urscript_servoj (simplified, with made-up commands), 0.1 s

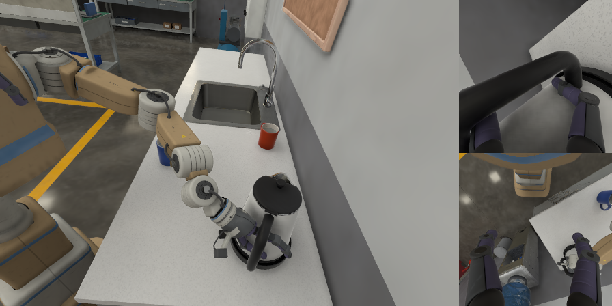R joints 163 -19 -131 59 15 95 157, 279 56 1333, 0 0 -100, 0 100 0, 126, tips 0 -74 146, 0 74 147. L joints 79 25 -84 53 -31 -40 99, 720 329 1014, 80 21 -56, -57 0 -82, 63, tips 0 36 145, 0 -44 147. Torso joints 556. Camera 730 37 1527, -37 67 -64, 83 56 10
right: servoj([2.8417, -0.3383, -2.2920, 1.0309, 0.2637, 1.6575, 2.7320])
right: rq_move(0)
right: set_thumb([0.000, -0.074, 0.146])
right: set_index([0.000, 0.074, 0.147])
left: servoj([1.3706, 0.4383, -1.4645, 0.9333, -0.5381, -0.6895, 1.7343])
left: rq_move(127)
left: set_thumb([0.000, 0.036, 0.145])
left: set_index([0.000, -0.044, 0.147])
set_torso([0.556])

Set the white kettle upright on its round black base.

right: servoj([2.8396, -0.3397, -2.2928, 1.0283, 0.2635, 1.6583, 2.7314])
left: servoj([1.3689, 0.4340, -1.4638, 0.9299, -0.5458, -0.6927, 1.7324])
left: rq_move(17)
left: set_thumb([0.000, 0.074, 0.140])
left: set_index([0.000, -0.061, 0.142])
